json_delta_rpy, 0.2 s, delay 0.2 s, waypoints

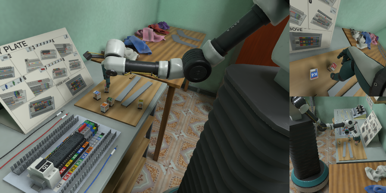R 525 -419 854, 1 0 -100, 28 -96 0, 39, tips 15 10 125, 15 84 126, 6 44 75, -10 40 66, -22 39 59. Base. Camera 422 356 1322, -10 -81 -57, -99 4 11

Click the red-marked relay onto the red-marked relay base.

{"arm": {"position": {"x": -0.4, "y": -0.2, "z": -0.7}, "rotation": {"roll": -0.4, "pitch": 0.4, "yaw": -10.7}, "thumb": {"thumb_x": 0.5, "thumb_y": -0.5, "thumb_z": 0.0}, "index": {"index_x": 0.5, "index_y": 0.5, "index_z": -0.1}, "middle": {"middle_x": 0.0, "middle_y": 0.0, "middle_z": -0.8}, "ring": {"ring_x": 0.0, "ring_y": 0.2, "ring_z": -0.3}, "little": {"little_x": 0.1, "little_y": 0.0, "little_z": 0.1}}, "base": {"forward": 0.2, "left": 0.1, "turn_left": 0.0}}
